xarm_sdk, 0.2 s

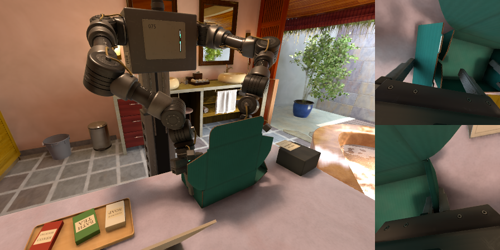R 600 -111 25, 45 -1 -89, -1 -100 1, 9. L 574 133 68, 20 -21 -96, -6 -98 21, 110. Base. Camera 983 -332 455, -82 43 -39, 47 88 -1
right.set_servo_cartesian([599.8, -110.6, 24.8, 179.6, -26.8, -0.6])
right.set_gripper_position(69)
left.set_servo_cartesian([574.1, 132.7, 68.2, 167.8, -12.2, -0.7])
left.set_gripper_position(850)
base.move(0.0, 0.0, 0.0)

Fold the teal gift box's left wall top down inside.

right.set_servo_cartesian([600.1, -109.9, 19.6, 179.9, -27.5, -0.7])
right.set_gripper_position(50)
left.set_servo_cartesian([575.2, 145.9, 53.5, 168.2, -12.1, -0.9])
base.move(0.0, 0.0, -0.1)
